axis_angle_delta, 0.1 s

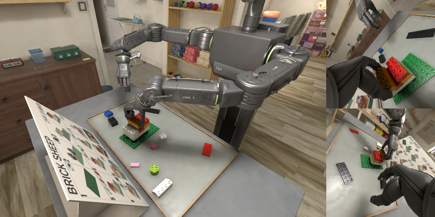R 539 -296 139, 0 -1 -100, 54 84 0, 44, tips 13 11 105, 20 68 105, 5 68 105, -8 34 56, -18 33 50. L 627 -88 102, 17 4 -99, -19 98 0, 59, tips 13 -4 105, 19 -75 105, 5 -75 105, -8 -34 49, -18 -33 44. Base. Camera 864 376 535, -52 -62 -59, -77 63 1

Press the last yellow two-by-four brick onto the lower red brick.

right position: 0.0 0.0 0.0; gripper: 4.4; thumb: 0.0 -0.1 0.0; index: 0.0 -0.1 0.0; middle: 0.0 -0.1 0.0; ring: 0.0 0.0 0.0; little: 0.0 -0.1 -0.1
left position: -0.3 -0.8 -0.6; rotation: -0.90 -0.28 -0.32 0.2; gripper: 4.4; thumb: 0.1 -1.8 -0.1; index: -0.1 0.9 0.0; middle: 0.0 1.0 -0.1; ring: -0.1 -0.1 -0.1; little: 0.0 -0.1 -0.1
base: 0.0 0.0 0.0
